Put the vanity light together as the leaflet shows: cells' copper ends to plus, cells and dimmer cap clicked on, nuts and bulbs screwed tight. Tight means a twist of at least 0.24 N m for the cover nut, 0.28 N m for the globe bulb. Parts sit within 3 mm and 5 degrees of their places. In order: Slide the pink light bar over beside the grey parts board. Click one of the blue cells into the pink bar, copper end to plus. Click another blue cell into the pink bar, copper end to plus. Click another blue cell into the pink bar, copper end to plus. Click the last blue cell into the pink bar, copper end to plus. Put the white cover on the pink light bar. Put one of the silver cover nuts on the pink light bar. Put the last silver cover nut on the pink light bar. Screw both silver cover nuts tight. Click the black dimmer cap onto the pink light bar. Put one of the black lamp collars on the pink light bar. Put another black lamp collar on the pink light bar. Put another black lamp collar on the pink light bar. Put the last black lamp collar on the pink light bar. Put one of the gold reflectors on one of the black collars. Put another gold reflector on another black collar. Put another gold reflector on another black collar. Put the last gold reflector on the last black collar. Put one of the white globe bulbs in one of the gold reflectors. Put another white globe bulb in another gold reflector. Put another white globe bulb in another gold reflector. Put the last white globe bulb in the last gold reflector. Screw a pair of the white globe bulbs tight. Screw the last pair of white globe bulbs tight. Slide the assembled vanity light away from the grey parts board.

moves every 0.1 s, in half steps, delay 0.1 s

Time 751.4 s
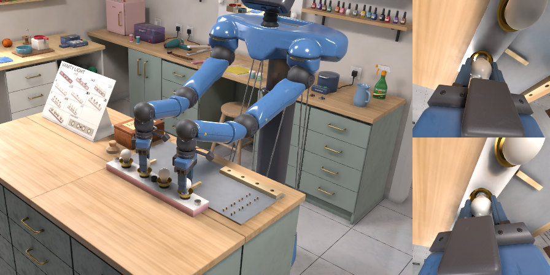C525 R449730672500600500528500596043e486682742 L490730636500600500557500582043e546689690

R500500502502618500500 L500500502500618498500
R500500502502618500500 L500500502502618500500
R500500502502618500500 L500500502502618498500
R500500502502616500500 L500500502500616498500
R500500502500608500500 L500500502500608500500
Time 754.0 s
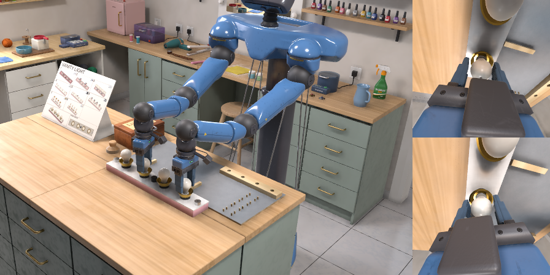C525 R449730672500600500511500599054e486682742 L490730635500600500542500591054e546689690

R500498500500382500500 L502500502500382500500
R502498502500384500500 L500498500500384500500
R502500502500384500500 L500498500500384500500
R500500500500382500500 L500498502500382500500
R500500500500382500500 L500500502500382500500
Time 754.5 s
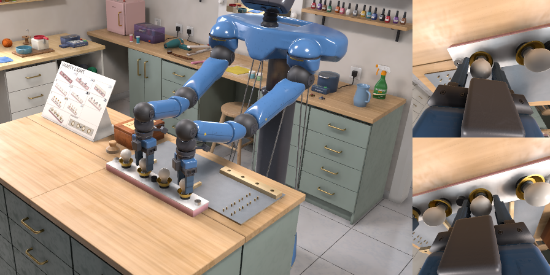C525 R449730672500600500416500554054e486682742 L490730636500600500437500578054e546689690

R500498500500382500500 L500500500498382500500
R500498500500382500500 L502500500498382500500
R500498500500382500500 L502498500500384500500
R502500502500384500500 L500498500500384500500
R502500502500384500500 L500498500498382500500
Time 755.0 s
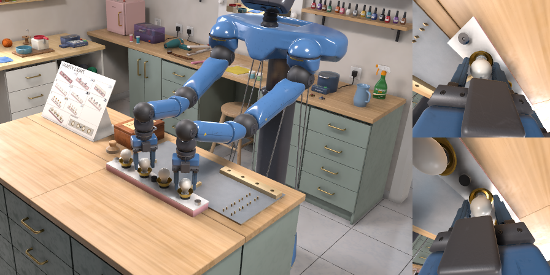C525 R449730672500600500415500448054e486682742 L490730635500600501403501477054e546688689

R500500500500382500500 L500500502498382500500
R500498500500382500500 L500500502498382500500
R500498500500382500500 L500500500500382502500
R500500500500384500500 L500498500500384502500
R500500500500384500500 L502498500498384500500
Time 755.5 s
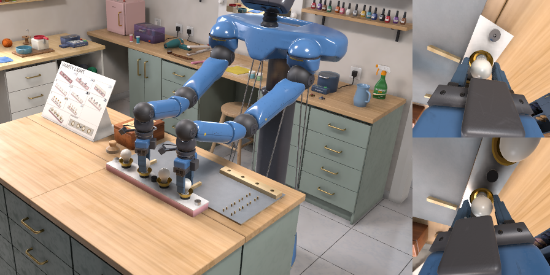C525 R449730672500600500510500400054e486682742 L490730636500600500478500402054e546689690

R500498500500382500500 L500500500498382500500
R500498500500390500484 L500500500500390500484
R500498500500432500500 L500498500500432500500
R502500502
hold
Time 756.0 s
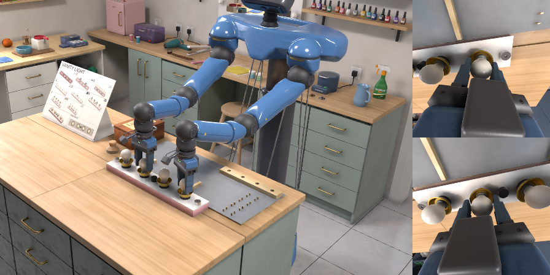C525 R449730672500600500575500434044e486682742 L490730635500600500551500414043e546689690

R500500502
hold
R500500502500508500494 L502500502500506500494
R500500502500540500500 L502500502500540500500
R500500502500576500500 L502500502500576500500
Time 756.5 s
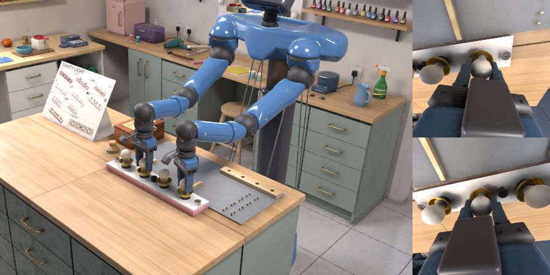C525 R449730672500600500571500429043e486682742 L490730635500600500545500411043e546689690

R500500502500592500500 L500500502500594500500
R500500502500594500500 L500500502502596500500
R500500502500594500500 L500500500502596500500
R500500502500594500500 L502500500500596500500
R500500502500596500500 L502500500502596500500
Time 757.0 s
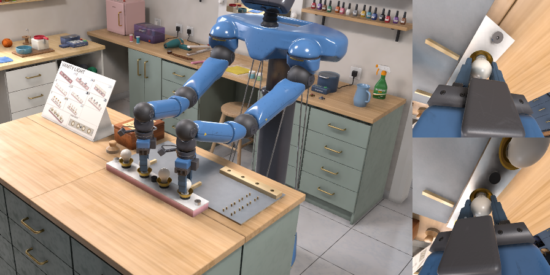C525 R449730672500600500483500401043e486682742 L490730636500600500452500412043e546689690

R500500502500596500500 L502500500502596498500
R500500502500594500500 L502500500500596498500
R500500502502594500500 L500500500500596498500
R500500502502594500500 L500500500502594498500
R500502502500594502500 L500500500502596498500
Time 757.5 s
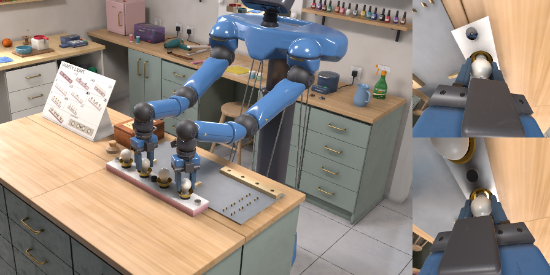C525 R449730672500600500412500452043e486681742 L490730636499600500401499484043e546689690

R500502500500596500500 L500500500500596498500
R500502500500596500500 L500500500500596498500
R500502500500594502500 L500500500500596498500
R498502500502594500500 L500500500500596498500
R498502500502596500500 L500500500500596498500
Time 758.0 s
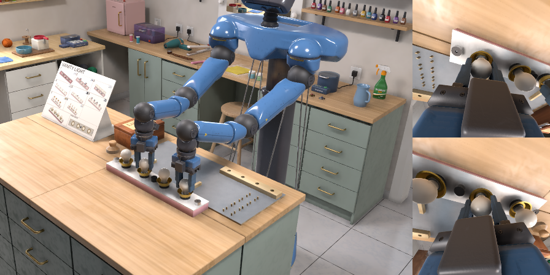C525 R449730672500600500408500539043e486681742 L490730636500600500427499568043e546689690

R498502502500594502500 L498500500500596500500
R498502502500594502500 L498500500500596500500
R498502502500596502500 L498500500500596500500
R498502502502596502500 L500500500500596500500
R498502502502594500500 L498500500500596500500
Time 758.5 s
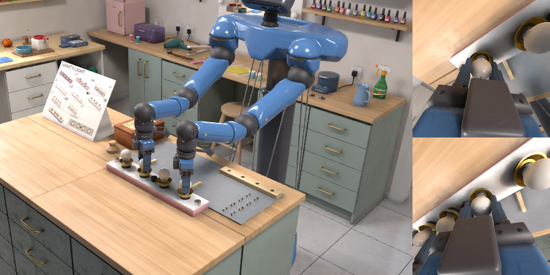C525 R449730672500600500474500597043e486682742 L490730636500600500509500600043e546689690

R498502502500594500500 L498500500500600500500
R498502502502596500500 L500500502500596500500
R498502502502600500500 L500502500500562500500
R498502502500596500500 L500502502500526500492
R500500502500562500500 L500500502500510500504
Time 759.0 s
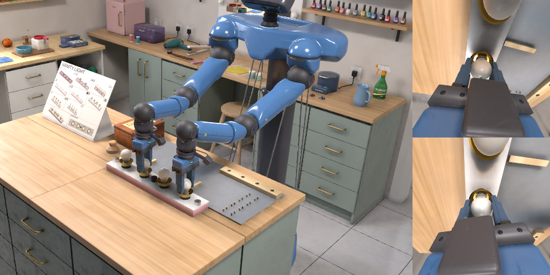C525 R449730672500600500558500582045e486681742 L490730636500600500565500576043e546689690

R500500500500526500500
hold
L500500502500504500504
R500500500
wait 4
R500500500500504500525 L500500500500502500525
hold
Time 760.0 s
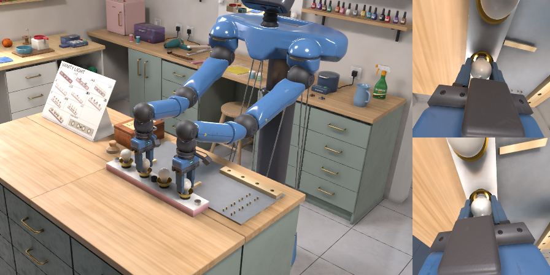C525 R449730672500600500565500576043e486681742 L490730636500600500565500576043e546689690

hold
hold
L500500500
hold
hold
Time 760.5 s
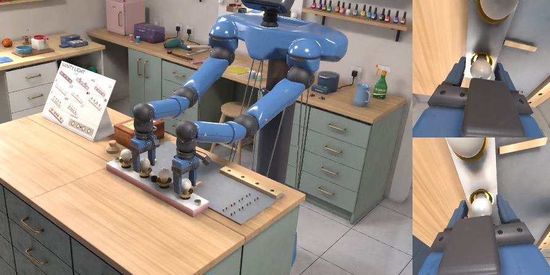C525 R449731672500600500566500575068e486681742 L490730636500600500566500575068e546689690

hold
R502486500500500502526 L509498495
R502462500500498502500 L522498482
R508450501496484504500 L538500468500500500460
R518452502491460509500 L549498459500500502460
